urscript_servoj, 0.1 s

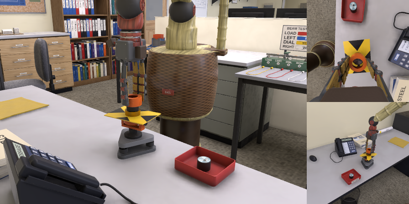R joints -5 27 30 79 0 44 -76, 659 62 188, -1 0 -100, 99 -16 -1, 56. Torso joints 264. Camera 1400 479 441, -86 -40 -30, -42 91 0
servoj([-0.0948, 0.4783, 0.5246, 1.3774, 0.0076, 0.7661, -1.3242])
rq_move(147)
set_torso([0.264])

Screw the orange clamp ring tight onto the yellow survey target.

servoj([-0.0944, 0.4823, 0.5268, 1.3763, 0.0076, 0.7606, -1.3243])
rq_move(166)
